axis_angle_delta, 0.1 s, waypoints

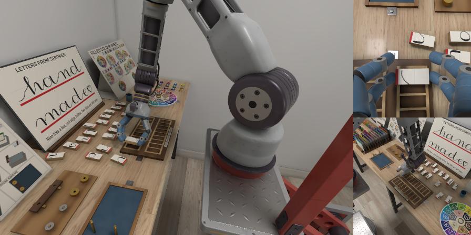R 622 -89 59, 4 55 -83, 100 2 6, 52, tips 18 -34 147, 18 34 146, -18 35 147, -18 -35 147. Base. Camera 399 419 521, 10 -84 -54, -98 -18 9

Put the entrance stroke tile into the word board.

position: 0.2 0.2 -0.2; gripper: 5.2; thumb: 0.0 0.1 0.0; index: 0.0 0.1 0.0; middle: 0.0 -0.2 -0.1; ring: 0.0 0.4 0.0
base: 0.0 0.1 0.0
